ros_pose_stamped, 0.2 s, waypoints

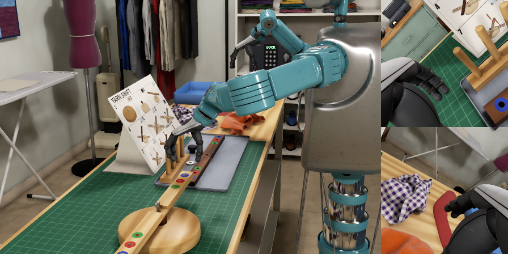R 505 -335 276, 0 0 -100, 98 -20 0, 96, tips 15 -12 123, 21 106 124, 4 106 125. L 433 331 114, 0 0 -100, -98 -21 0, 58, tips 15 -10 124, 21 -84 125, 4 -83 125. Base. Camera -201 1489 624, 45 -84 -30, -89 -46 -3
right_pose: {position: {x: 0.5050, y: -0.3348, z: 0.2761}, orientation: {x: -0.776, y: -0.631, z: -0.001, w: 0.001}}
right_gripper: {position: 0.0960}
right_thumb: {thumb_x: 0.0150, thumb_y: -0.0120, thumb_z: 0.1231}
right_index: {index_x: 0.0212, index_y: 0.1056, index_z: 0.1243}
right_middle: {middle_x: 0.0040, middle_y: 0.1063, middle_z: 0.1253}
left_pose: {position: {x: 0.4329, y: 0.3312, z: 0.1143}, orientation: {x: -0.777, y: 0.629, z: 0.001, w: 0.000}}
left_gripper: {position: 0.0582}
left_thumb: {thumb_x: 0.0151, thumb_y: -0.0101, thumb_z: 0.1240}
left_index: {index_x: 0.0209, index_y: -0.0835, index_z: 0.1249}
left_middle: {middle_x: 0.0042, middle_y: -0.0831, middle_z: 0.1251}
base: {forward: 0.0000, left: 0.0000, turn_left: 0.000}

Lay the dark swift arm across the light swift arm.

left_pose: {position: {x: 0.4446, y: 0.2765, z: 0.1103}, orientation: {x: -0.777, y: 0.629, z: 0.000, w: -0.001}}
left_gripper: {position: 0.0584}
left_thumb: {thumb_x: 0.0152, thumb_y: -0.0098, thumb_z: 0.1239}
left_index: {index_x: 0.0209, index_y: -0.0837, index_z: 0.1249}
left_middle: {middle_x: 0.0042, middle_y: -0.0832, middle_z: 0.1251}
base: {forward: -0.0002, left: 0.0001, turn_left: 0.000}
